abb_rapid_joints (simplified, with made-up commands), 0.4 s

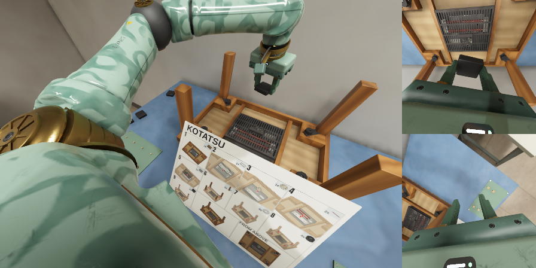R joints 121 62 -83 92 137 -129 106, 551 -392 357, 21 -5 -98, -49 -87 -6, 45. L joints 121 41 -99 89 120 -97 -103, 626 226 293, 31 -1 -95, 3 100 0, 50. Torso joints 218. Base. Head 48 50. Camera 172 57 547, 43 48 -77, 74 -67 0
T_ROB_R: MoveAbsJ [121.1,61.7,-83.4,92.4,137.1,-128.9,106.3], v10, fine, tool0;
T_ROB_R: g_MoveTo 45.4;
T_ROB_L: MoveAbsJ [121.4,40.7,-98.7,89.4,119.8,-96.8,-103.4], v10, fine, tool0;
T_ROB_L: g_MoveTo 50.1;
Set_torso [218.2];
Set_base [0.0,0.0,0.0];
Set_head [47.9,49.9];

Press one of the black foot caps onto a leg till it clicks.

T_ROB_R: MoveAbsJ [121.1,61.8,-83.3,92.4,137.2,-128.9,106.3], v10, fine, tool0;
T_ROB_L: MoveAbsJ [119.0,23.8,-88.0,70.6,127.1,-101.9,-132.0], v400, fine, tool0;
T_ROB_L: g_MoveTo 40.1;
